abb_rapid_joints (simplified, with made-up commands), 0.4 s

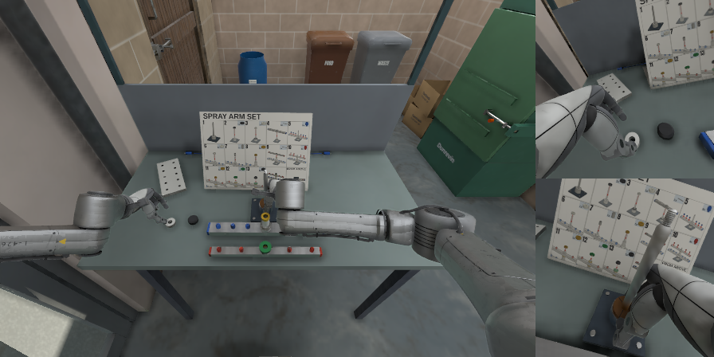R joints 49 33 -76 104 15 -68 105, 634 2 42, 5 32 -94, 99 -15 0, 26, tips 15 20 122, 17 77 124, 7 47 80, -11 43 71. L joints 51 81 -94 117 6 -34 123, 578 340 66, 8 -32 -94, -97 -25 0, 27, tips 14 -21 134, 16 -81 135, 7 -47 80, -11 -44 71. Torso joints 781. Base. Head -1 45. Camera 137 1 662, 71 -1 -71, -1 -100 0
T_ROB_R: MoveAbsJ [49.5,32.5,-75.6,103.7,15.1,-68.4,105.5], v10, fine, tool0;
T_ROB_R: g_MoveTo 25.9;
T_ROB_R: Set_thumb [14.7,20.0,122.3];
T_ROB_R: Set_index [16.9,77.2,123.8];
T_ROB_R: Set_middle [6.7,46.9,80.0];
T_ROB_R: Set_ring [-10.7,43.2,71.2];
T_ROB_L: MoveAbsJ [51.2,81.0,-93.9,116.7,6.4,-34.2,122.6], v10, fine, tool0;
T_ROB_L: g_MoveTo 27.2;
T_ROB_L: Set_thumb [13.6,-20.6,134.2];
T_ROB_L: Set_index [16.2,-80.8,135.3];
T_ROB_L: Set_middle [6.9,-47.2,79.8];
T_ROB_L: Set_ring [-11.2,-43.9,71.0];
Set_torso [780.5];
Set_base [0.0,0.0,0.0];
Set_head [-0.7,44.6];

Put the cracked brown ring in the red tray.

T_ROB_R: MoveAbsJ [49.4,32.4,-75.6,103.8,15.1,-68.6,105.5], v10, fine, tool0;
T_ROB_R: g_MoveTo 9.4;
T_ROB_R: Set_thumb [14.8,25.7,121.4];
T_ROB_R: Set_index [18.5,68.7,121.2];
T_ROB_R: Set_middle [6.7,46.9,76.9];
T_ROB_R: Set_ring [-10.7,43.7,68.7];
T_ROB_L: g_MoveTo 26.7;
T_ROB_L: Set_thumb [13.8,-20.8,134.2];
T_ROB_L: Set_index [15.9,-80.9,135.0];
T_ROB_L: Set_middle [6.9,-46.7,79.5];
T_ROB_L: Set_ring [-11.2,-44.3,70.5];
